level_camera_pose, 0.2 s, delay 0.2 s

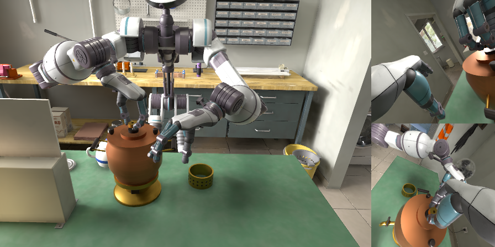R -168 365 769, 0 100 -1, 93 -1 -37, 20, tips 22 35 153, 31 74 155, 6 77 154. L -32 404 618, -37 87 -33, 63 50 59, 116, tips 21 10 153, 30 -127 155, 6 -126 155. Base. Camera 1482, 1 43 90, 100 -2 0
R458591442500600499593499463020t500500500i500500500m500500500 L492601405463587467563550559116t500500500i500500500m500500500 B500500500

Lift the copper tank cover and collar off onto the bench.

R458591442500600499593499463006t501512497i499491497m501495498
